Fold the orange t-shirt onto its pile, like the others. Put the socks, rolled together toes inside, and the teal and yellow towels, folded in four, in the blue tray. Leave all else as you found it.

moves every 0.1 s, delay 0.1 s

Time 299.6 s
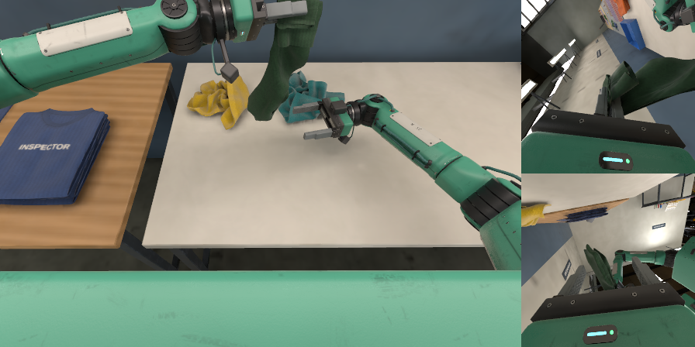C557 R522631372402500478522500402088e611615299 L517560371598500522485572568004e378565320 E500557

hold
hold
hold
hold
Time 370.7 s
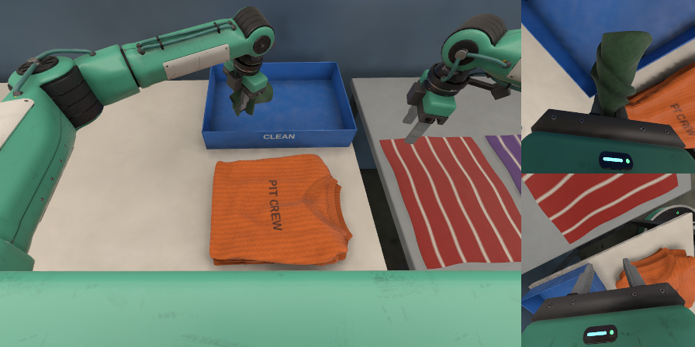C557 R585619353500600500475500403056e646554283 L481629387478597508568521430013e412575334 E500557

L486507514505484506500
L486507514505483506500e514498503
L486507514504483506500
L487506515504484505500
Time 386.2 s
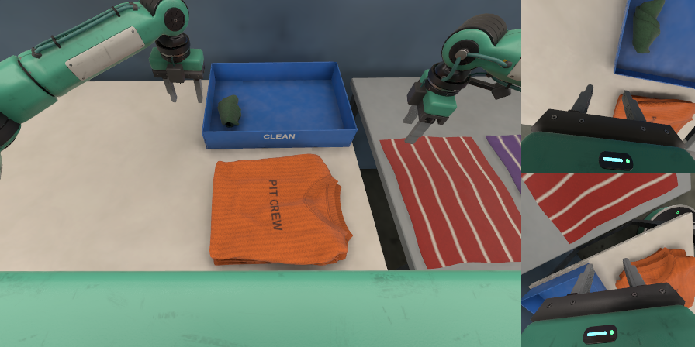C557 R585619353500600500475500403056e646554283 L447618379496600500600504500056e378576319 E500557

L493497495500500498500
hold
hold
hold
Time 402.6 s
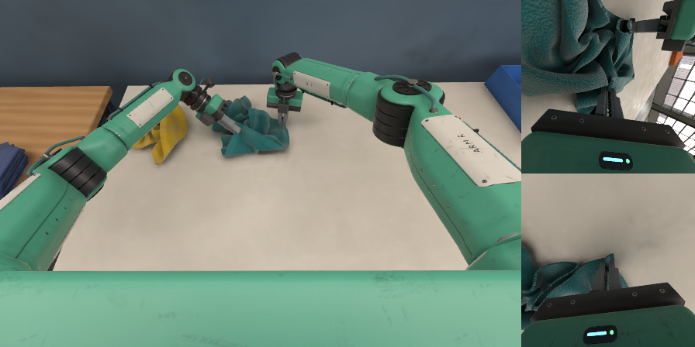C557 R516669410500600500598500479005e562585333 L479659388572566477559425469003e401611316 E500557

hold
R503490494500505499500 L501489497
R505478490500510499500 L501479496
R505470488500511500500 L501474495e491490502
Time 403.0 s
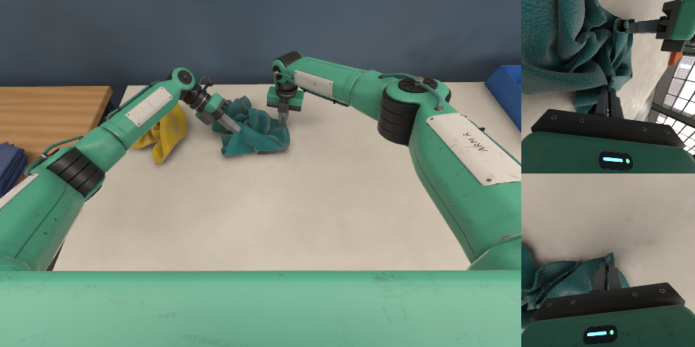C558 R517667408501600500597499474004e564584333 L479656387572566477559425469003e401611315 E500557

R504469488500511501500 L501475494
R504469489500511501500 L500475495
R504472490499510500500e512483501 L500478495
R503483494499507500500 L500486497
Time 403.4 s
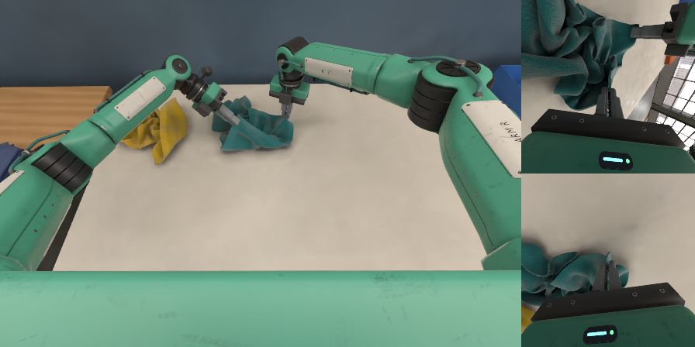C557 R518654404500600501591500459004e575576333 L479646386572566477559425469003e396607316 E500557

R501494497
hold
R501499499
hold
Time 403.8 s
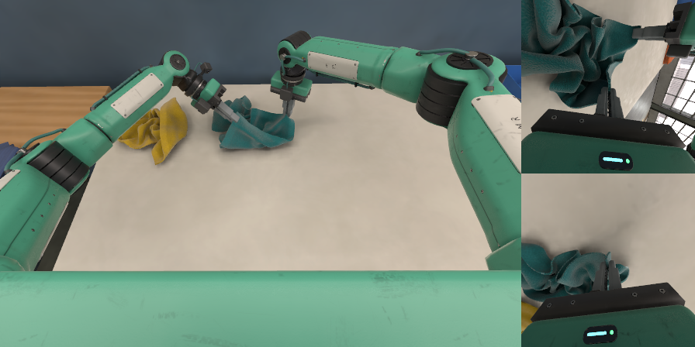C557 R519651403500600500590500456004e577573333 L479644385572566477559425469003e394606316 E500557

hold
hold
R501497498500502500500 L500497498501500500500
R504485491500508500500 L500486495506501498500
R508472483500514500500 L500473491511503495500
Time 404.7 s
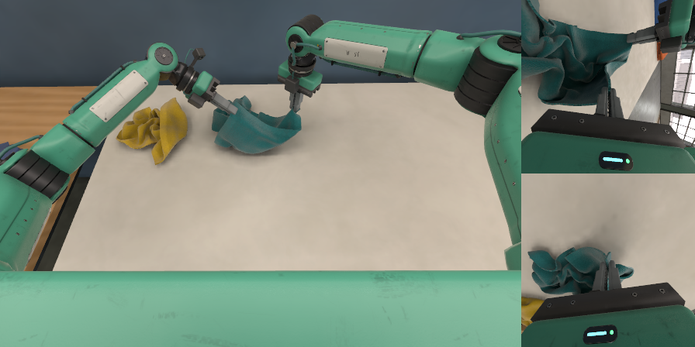C557 R523637394500600501575501434004e589565332 L479630381577562487549429451003e386607311 E500557

R509466480499518500500 L501468489513503494500e487497493
R510466480499517500500 L501467490514503493500e488497493
R510467479500517500500 L500467489514504493500
R509467480500517500500 L500467488513504493500
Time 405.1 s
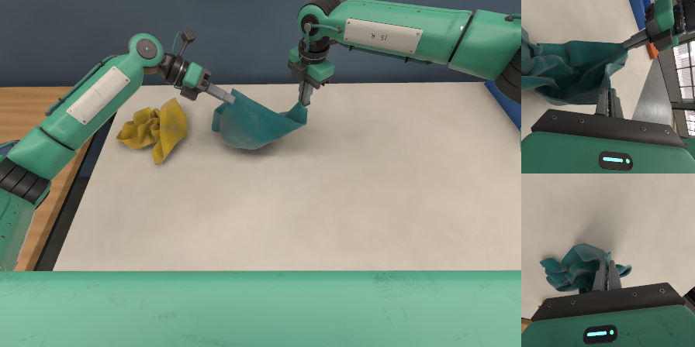C557 R527622386500600500555500417004e598557328 L479616377583556496540436435003e379606307 E500557

R508466480499514500500 L500467487513505494500
R507465480499511500500 L500467486513506496500
R506465479500510499500e511481492 L499468485513506496500
R506465479500509500500e510481492 L499468484513506496500
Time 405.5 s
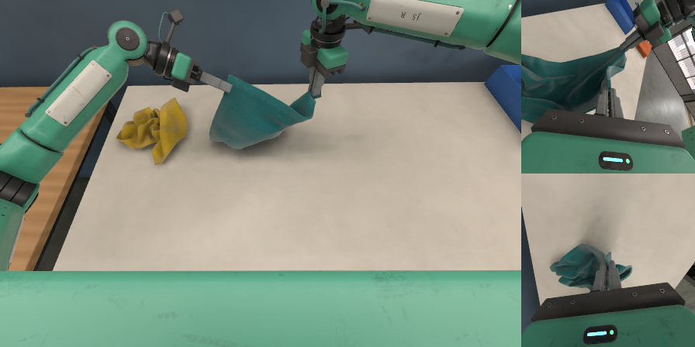C557 R530608377500600500538500407004e606550324 L479602372587550500530448420003e375605304 E500557

R506464480500509500500e510481491 L499468484513506496500
R506464480499509500500 L499467484513507497500
R506465480499509500500 L499468484513507497500
R506465479500509500500 L499468484513507496500
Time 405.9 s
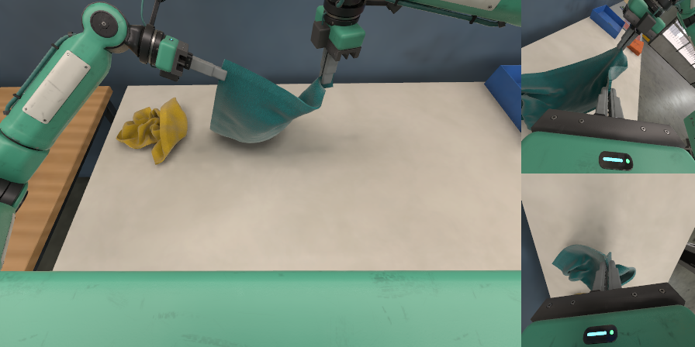C557 R532593369500600500525500403004e611541320 L478588366589545501519463409003e372604303 E500557

R506465479500509500500 L499468484513506496500e496495500
R505465479499509500500 L499467484514506496500e497494501
R506465479499509499500 L498467484514507496500e499495502
R506464480500510500500 L498467484513507496500
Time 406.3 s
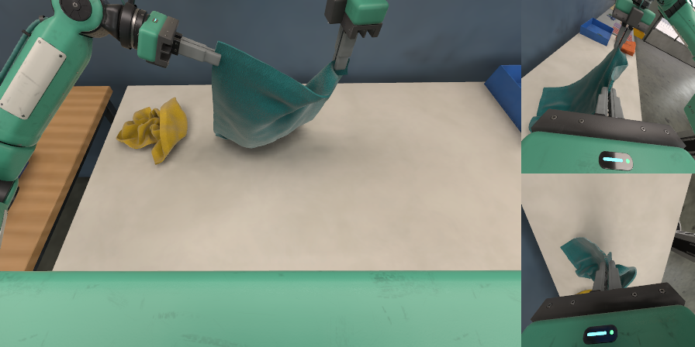C557 R535578360500600500512500401004e615534315 L477575359592539501509482402003e370601302 E500557

R505465480500510500500 L499468483512506496500
R506467481500509500500 L499470484512506496500
R504479487 L500481490508504498500
hold
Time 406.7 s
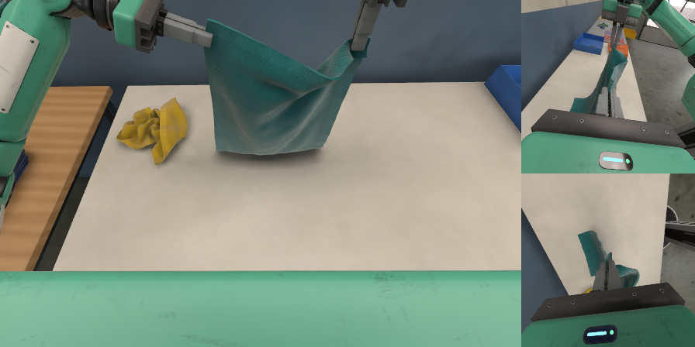C557 R537564352500600501499501400004e618527310 L477562353594534499499499400003e370600303 E500557

L500499500
hold
R499499499500501500500
hold
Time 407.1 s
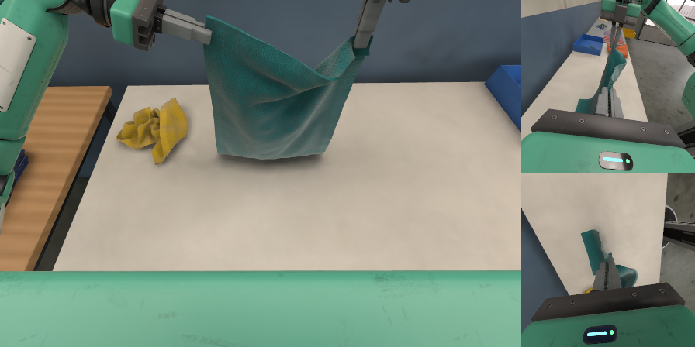C557 R537563352500600500499500400004e618527310 L477562353594534499499500400003e370599304 E500557

L500499497
L500499497
hold
hold
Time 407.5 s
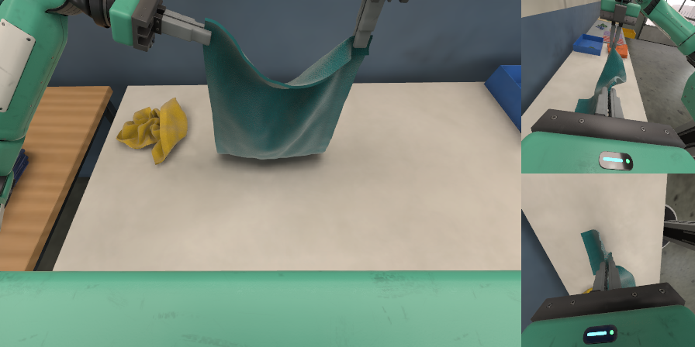C557 R537563352500600500499500400004e618526310 L476562353594534499499500400003e370599304 E500557

hold
hold
hold
hold
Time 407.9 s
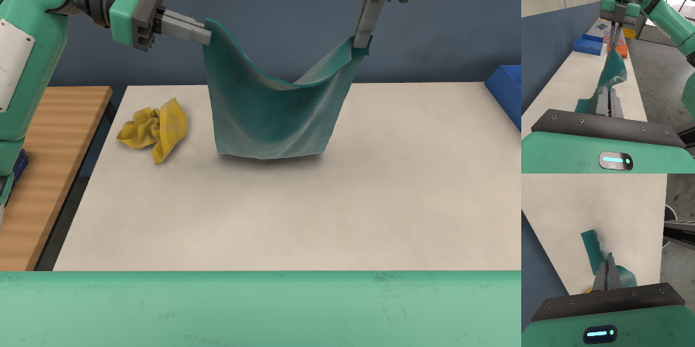C557 R537563352500600500499500400004e618526310 L476562353594534499499500400003e370599303 E500557

hold
hold
hold
hold
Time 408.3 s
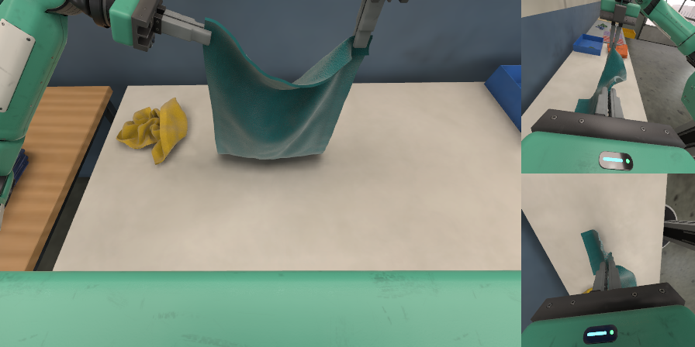C557 R537563352500600500499500400004e618526310 L476562353594534499499500400003e370599303 E500557

hold
hold
hold
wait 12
R507496494501500500500 L497496495502501499500
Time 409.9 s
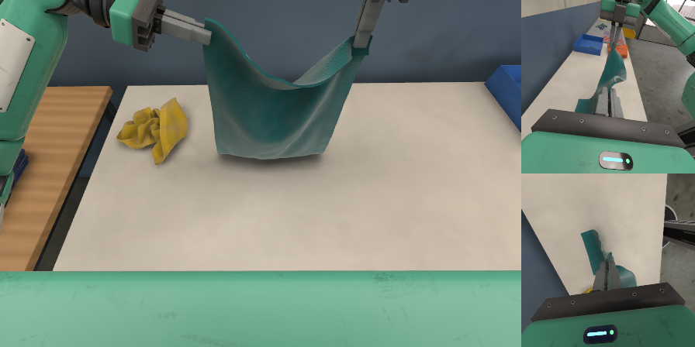C557 R537563352500600500499500400004e618526310 L476562353594534499499500400003e370599303 E500557

R513493490502500500500 L494492491503501498500
R515491488502501500500 L493491488504501498500
R514490489502501500500 L494491488504501498500
R514491490502500500500e511496488 L493491489503501497500
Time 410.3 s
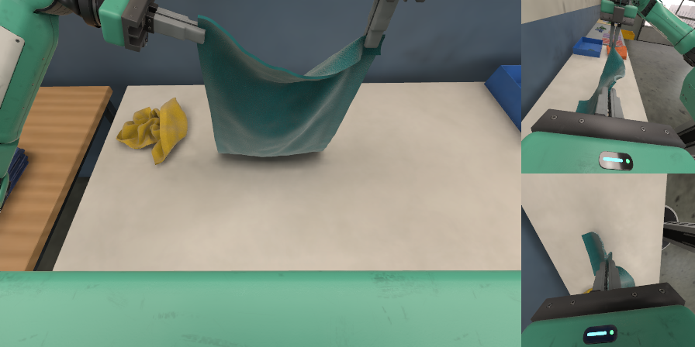C557 R541561349500600502499502400004e622526306 L474559350595532499498504400003e368599302 E500557

R513494490502500500500 L493494489503502498500
R508505487 L495506487503502499500
R503518484 L499519484503501499500
R501525483 L500524483504501500500
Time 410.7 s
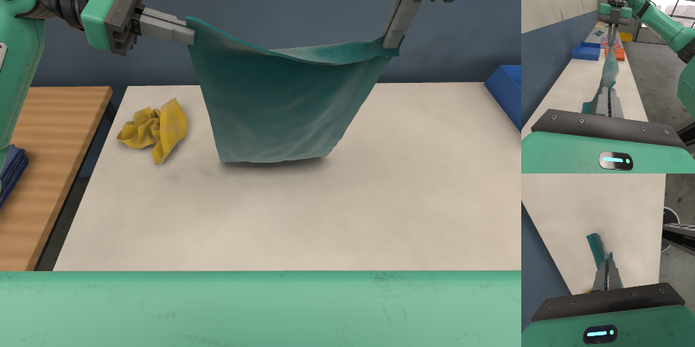C557 R546560345500600505499505400004e627526301 L471559345596530498496508400003e365601298 E500557

R500525483 L500525483503501500500
R500525482 L500525483503501500500e492511479
R500525482 L500525483503501500500
R500525483 L500525483503501500500
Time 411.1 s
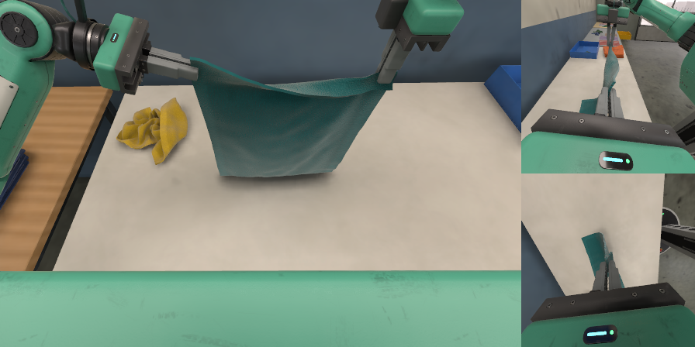C557 R546572338500600505499505400004e631531300 L471570338596529499495513401003e362607288 E500557

R500525483 L500526483503501501500
R500526481499500500500 L500527482502501501500
R500528480498500500500e504509498 L500529480501501500500
R500529479498501500500 L500529479
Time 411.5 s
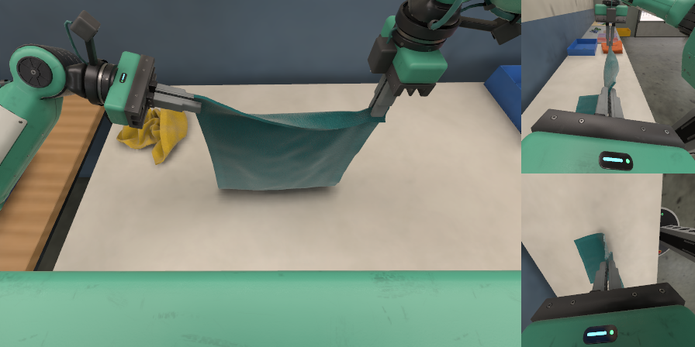C557 R546583331500600504499504400004e634536298 L471581332596529499494517402003e359612279 E500557

R500528479498501500500 L499529479
R500528479497500500500 L500529480
R500529479497500500500 L500530480
R500529480497501500500 L500529480
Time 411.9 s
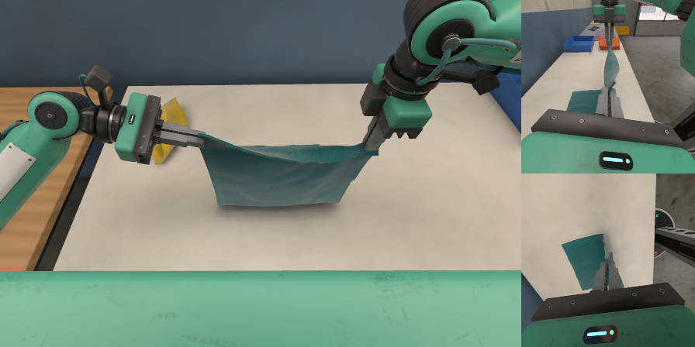C557 R546596322500600500499500400004e635541298 L471594323596529498493517402003e356616266 E500557

R500529479 L500529479
R500528479498500500500e501511501 L500529479e494500475
R500526480497500500500 L500528480500500501500e494499477
R500516488 L500517488
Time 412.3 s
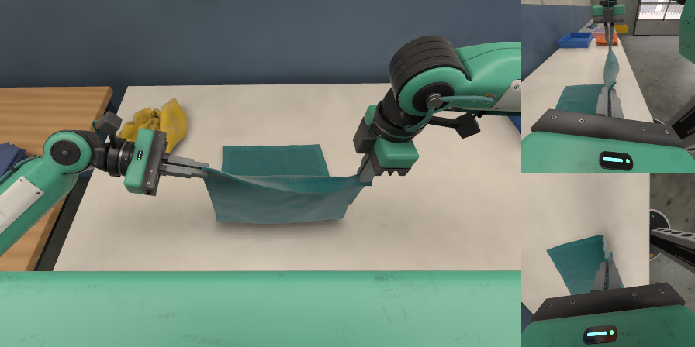C557 R546609314500600497499497400004e636547298 L471607315596529499493517402003e353617254 E500557

L500505496
hold
R500499499
hold
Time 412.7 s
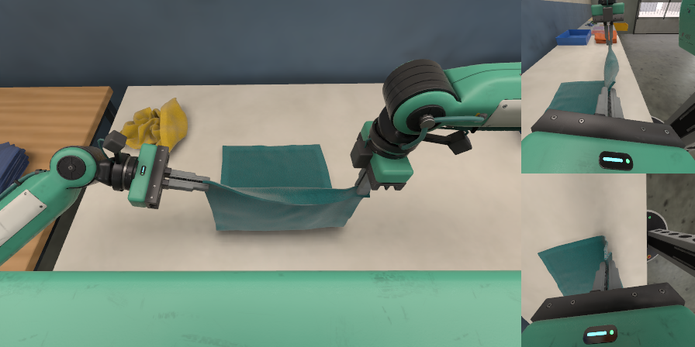C557 R546613311500600495499495400004e637549298 L471612312596529499493517402003e353617250 E500557

hold
hold
L500500500
hold
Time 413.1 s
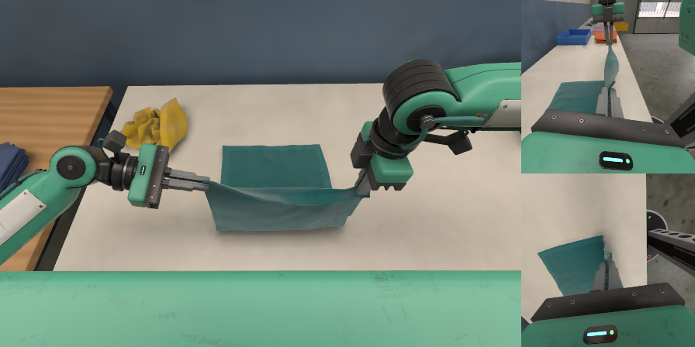C557 R545613311500600495499495400004e637549298 L471612312596529499493517402003e353617251 E500557

hold
hold
hold
hold
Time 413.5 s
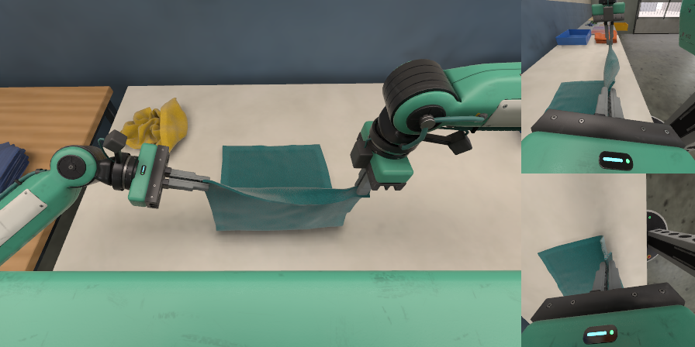C557 R545613311500600495499495400004e637549298 L471612312596529499493517402003e353617251 E500557

hold
hold
hold
hold
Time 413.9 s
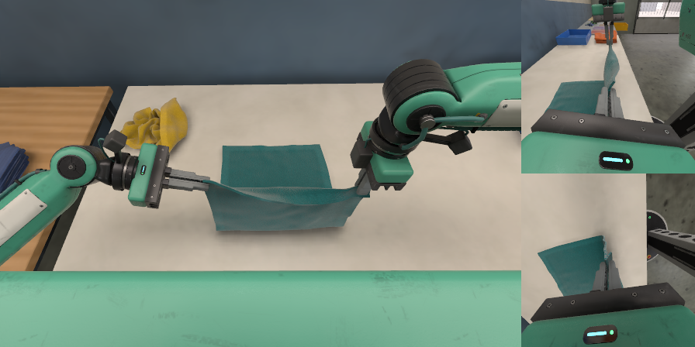C557 R545613311500600495499495400004e637549298 L471612312596529499493517402003e353617251 E500557

hold
hold
hold
hold
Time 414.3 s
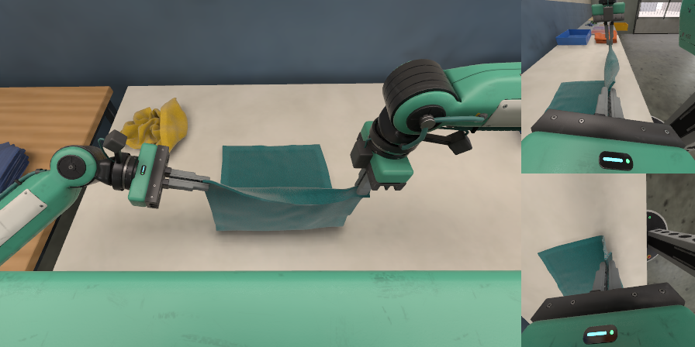C557 R545613311500600495499495400004e637549298 L471612312596529499493517402003e353617251 E500557

hold
hold
hold
hold
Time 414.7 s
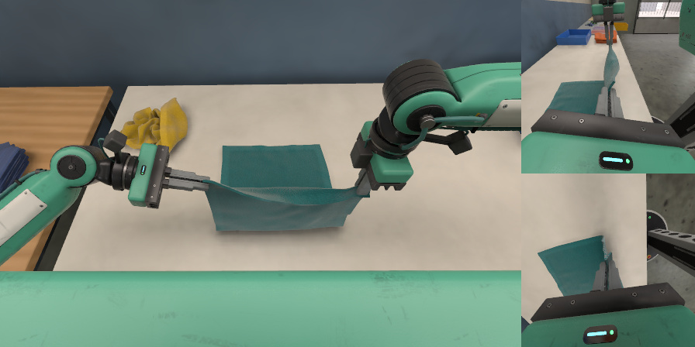C557 R545613311500600495499495400004e637549298 L471612312596529499493517402003e353617251 E500557

hold
hold
hold
hold
R500498512498500500500 L499498511494498500500
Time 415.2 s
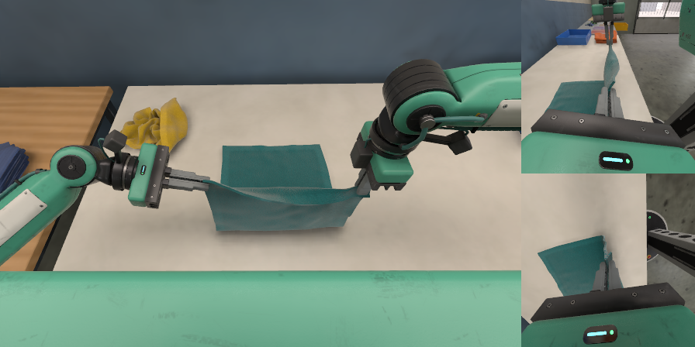C557 R545613311500600495499495400004e637549298 L471612312596529499493517402003e353617251 E500557

R499497525497500500500 L499496524488496501500
R499497531497501500500 L499496530486495501500
R499497530497501500500 L498497530486495501500
R499496528497500500500 L498496528486495502500
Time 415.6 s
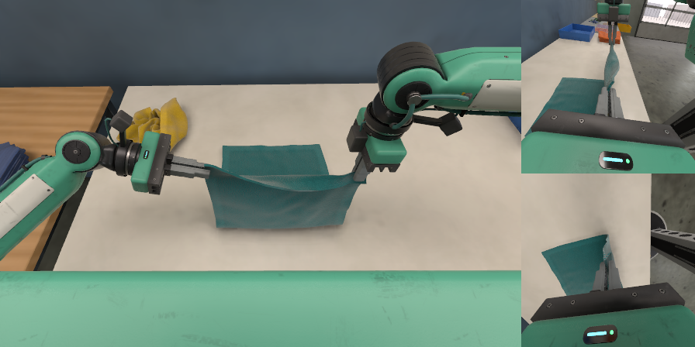C557 R545613320500600492499492400004e635549301 L471611321595530499498502400003e355618257 E500557

R498497528497500500500e491498511 L499496527485495502500
R499504528496500500500e488501513 L498503528485495502500
R498512528495500500500e486505515 L498512528486494503500
R498516528495500500500 L498516528486494504500
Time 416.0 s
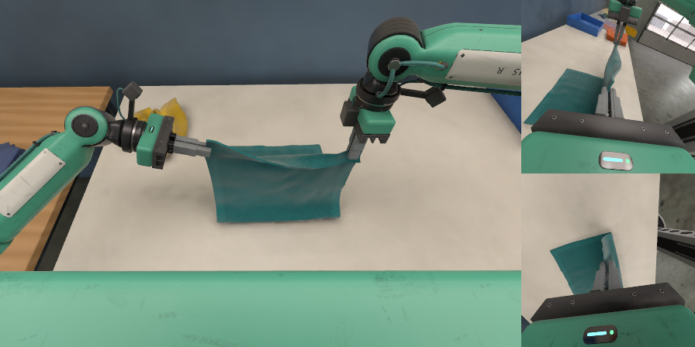C557 R545613333500599486499486401004e630549305 L470611333594533499505480402003e358618268 E500557

R498515528495500500500 L498516527486494504500
R499515527494500500500 L498515527486494504500
R499516526495500500500 L498516526486494504500
R499518525495500500500 L498518525487494504500
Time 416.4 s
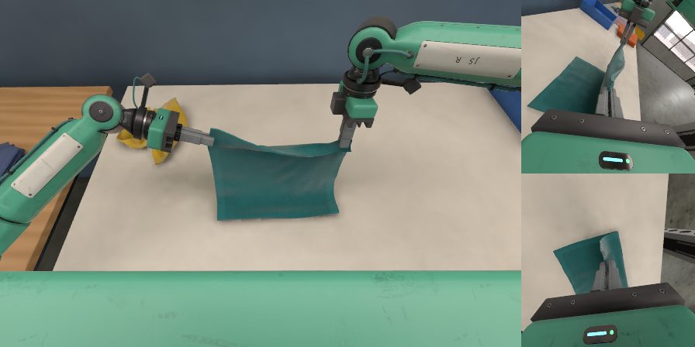C557 R544619345500597478499478403004e624553312 L469618346592538499515461409003e362619275 E500557

R498520523495500500500 L498520522487494504500
R498521521495500500500 L498521521487493504500
R498521521496500500500 L498521522487493504500
R498521521496501500500 L498522521487493504500
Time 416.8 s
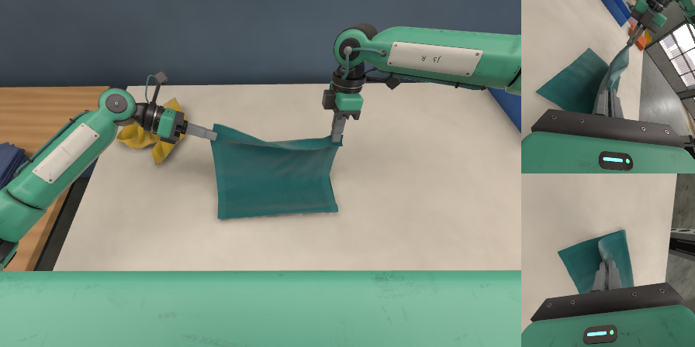C557 R543628356500595470499470405004e617558318 L469627356590543499526444421003e366619281 E500557

R498521521496500500500 L498521521488493504500
R499522519496500500500e479512512 L498522518488493504500
R499523516496500500500e479512511 L498522515489493504500e509500512
R499522514496500500500 L498523514489493504500e509499511
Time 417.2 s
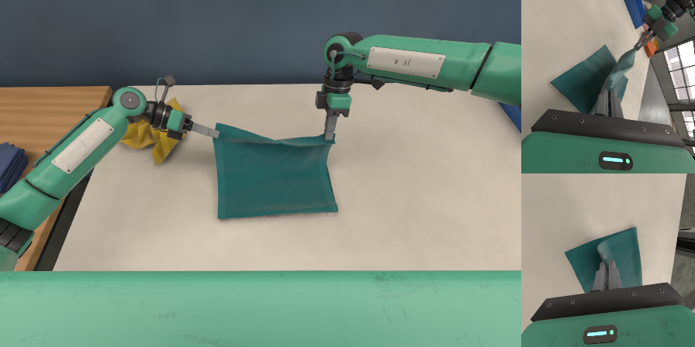C557 R542638365500593464499464407004e608564323 L468636365587549499537432436003e371620287 E500557

R499522513496500500500 L498522514489493503500e511500511
R499523513496500500500 L499523513489493503500
R499522513497500500500 L498523513489493504500
R499521511498500500500 L499522510490493504500
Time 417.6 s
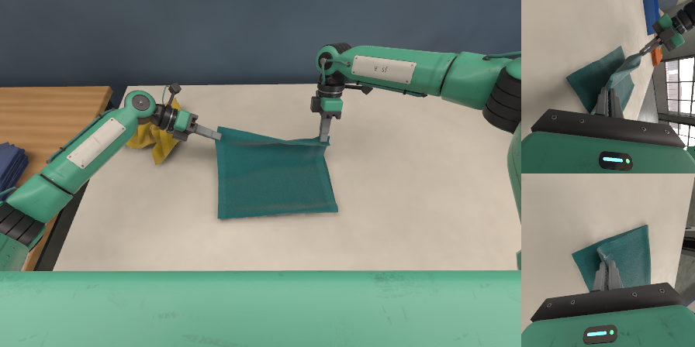C557 R542648372499591458499458409004e600570327 L467647372585553499546425452003e375620291 E500557

R499520508498500500500 L499520508491493504500
R499519506498500500500 L499519506492494503500
R500519505498500500500 L499519506492494503500
R500519506498500500500 L499520506491494503500
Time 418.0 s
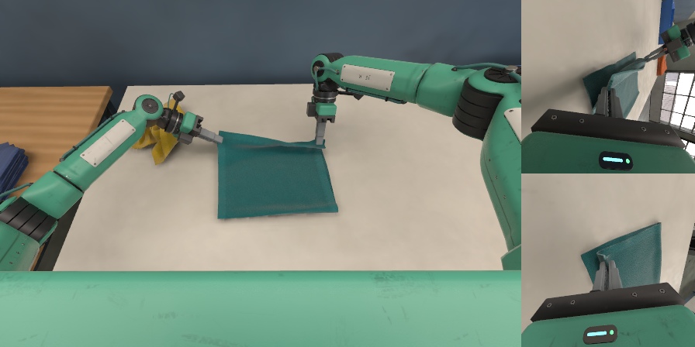C557 R541658376499589455499455411004e592577329 L467657376582557499554422468003e378621293 E500557

R500518505498500500500 L500519506492494503500
R500511503 L500511503495496502500
L500503500
hold
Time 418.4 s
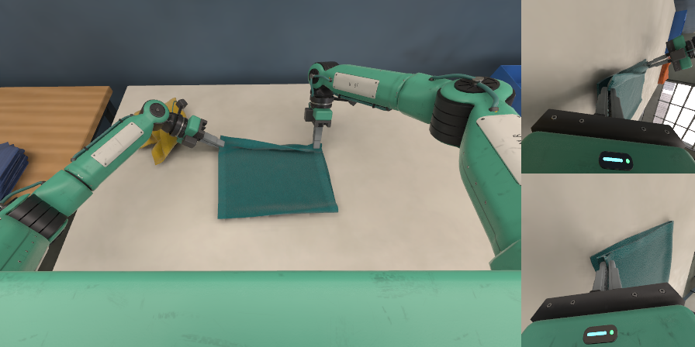C557 R541665378499588452499452412004e586582329 L467664378580560499559421481003e382622295 E500557

hold
R501499499499500500500
hold
hold
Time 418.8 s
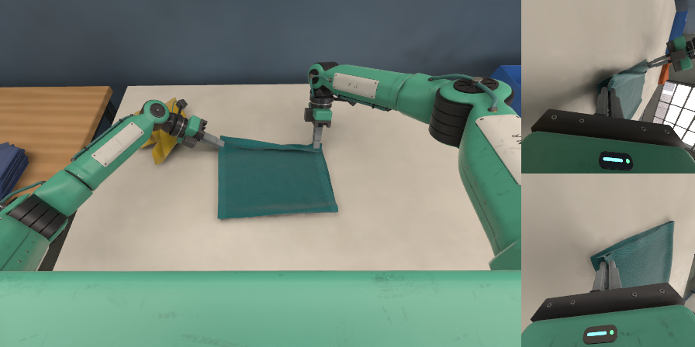C557 R541665379499588452499452412004e585582330 L467665379580560499559422482003e382622295 E500557

hold
hold
hold
R500499498500500500510 L500499499500500500506
L500498499
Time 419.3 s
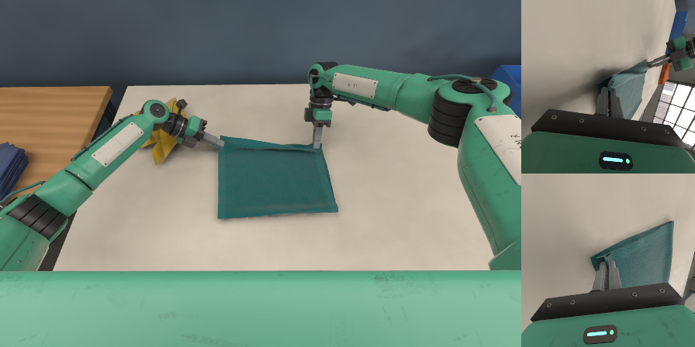C557 R541665379499588452499452412005e585582330 L467664379580560499559422481005e382622295 E500557

R501498499500500500514 L500498499500500500510
L500498499
R500497500 L500498499
R500496502 L498497499
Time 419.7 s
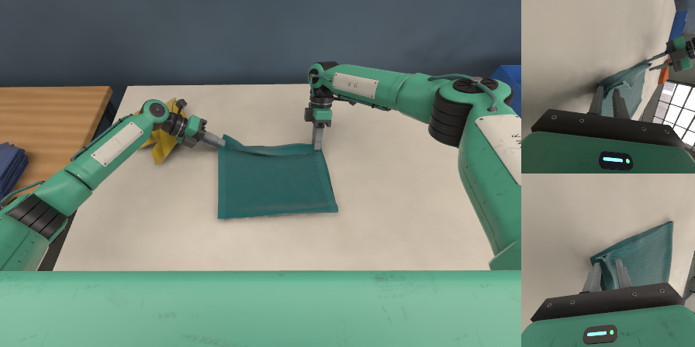C557 R541665379499588452499452412028e585582330 L467664379580560499559421482018e382622295 E500557

R500495505500500500503 L495496499
R500494506 L493496499
R500494507 L493496499500500500503
R500492508503500500500 L492494498
